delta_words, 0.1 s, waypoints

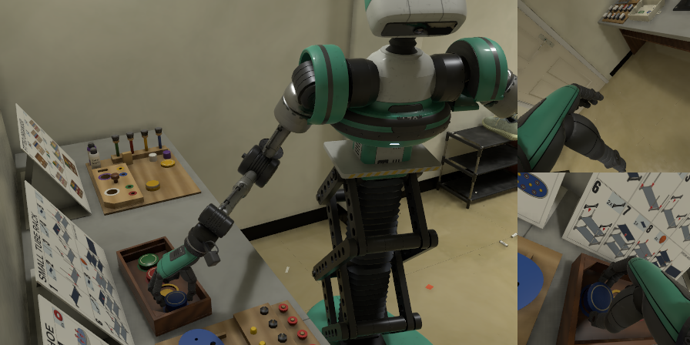R -201 797 895, -1 100 1, -98 -1 -18, 47, tips 15 15 125, 24 77 126, 6 78 125, -10 43 56, -22 42 51. L 650 530 835, 0 100 0, -17 0 99, 96, tips 15 12 123, 21 -106 124, 4 -106 125, -13 -107 122, -28 -104 102. Base. Camera 844, 0 46 89, 100 1 0

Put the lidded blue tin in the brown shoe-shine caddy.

R left 1 down 7 away 1 tipnear 1 close 14t501518497i499491499m500491498r500500500l501499501 L right 1 B500500501
